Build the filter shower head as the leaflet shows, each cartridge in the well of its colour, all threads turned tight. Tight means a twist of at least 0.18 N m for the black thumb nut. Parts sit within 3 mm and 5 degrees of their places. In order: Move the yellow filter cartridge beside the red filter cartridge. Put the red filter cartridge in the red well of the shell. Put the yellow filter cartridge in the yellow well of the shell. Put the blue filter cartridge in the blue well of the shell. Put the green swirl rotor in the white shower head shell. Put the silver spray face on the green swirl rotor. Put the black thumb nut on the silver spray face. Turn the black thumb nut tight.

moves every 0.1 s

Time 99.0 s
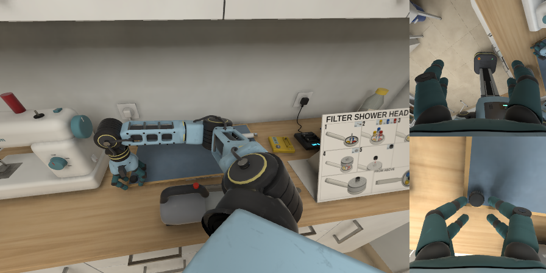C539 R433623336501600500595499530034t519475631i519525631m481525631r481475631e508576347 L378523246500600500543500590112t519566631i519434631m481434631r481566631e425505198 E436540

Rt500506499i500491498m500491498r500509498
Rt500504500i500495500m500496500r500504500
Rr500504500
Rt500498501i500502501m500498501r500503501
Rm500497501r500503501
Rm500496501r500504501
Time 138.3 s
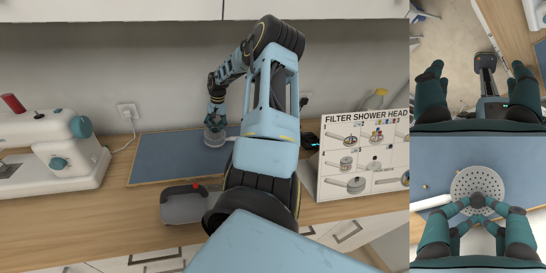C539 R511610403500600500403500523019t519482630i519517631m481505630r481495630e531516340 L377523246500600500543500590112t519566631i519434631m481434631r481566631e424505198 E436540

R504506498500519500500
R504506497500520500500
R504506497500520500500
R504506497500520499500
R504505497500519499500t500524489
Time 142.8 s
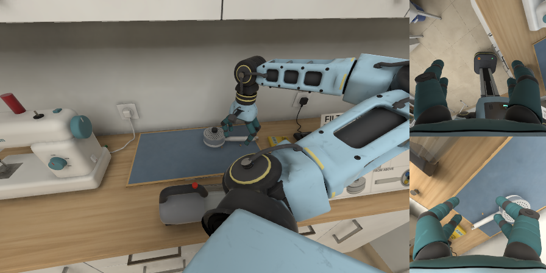C539 R528588360500600501417499556061t518461631i519538631m481539631r481461631e578524303 L377523246500600500543500590112t519566631i519434631m481434631r481566631e424505198 E436540

hold
hold
hold
hold
hold
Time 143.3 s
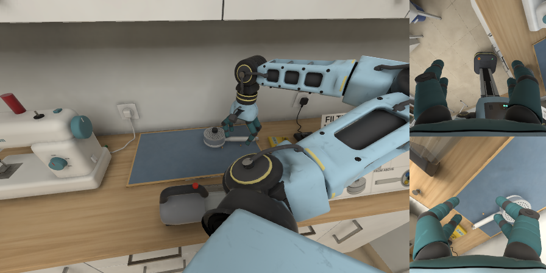C539 R529588360500600500417500556061t518461631i519538631m481539631r481461631e579525303 L377523246500600500543500590112t519566631i519434631m481434631r481566631e424505198 E436540

hold
hold
hold
hold
hold
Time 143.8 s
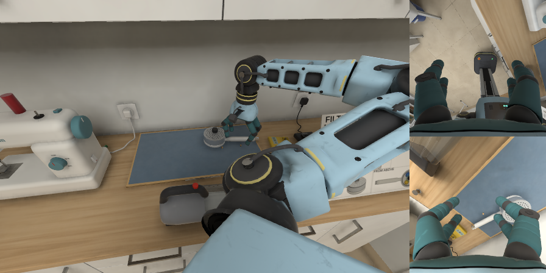C539 R529588360500600500417500556061t518461631i519538631m481539631r481461631e579525303 L377524246500600500543500590112t519566631i519434631m481434631r481566631e424505198 E436540

hold
hold
hold
hold
hold
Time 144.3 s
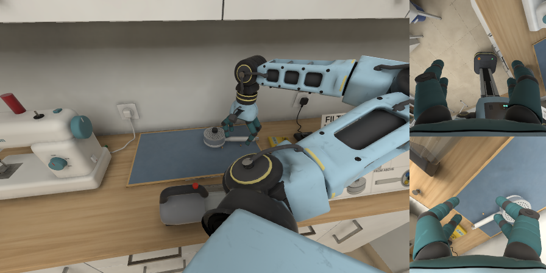C539 R529588360500600500417500556061t518461631i519538631m481539631r481461631e579525303 L377524246500600500543500590112t519566631i519434631m481434631r481566631e424505198 E436540

done
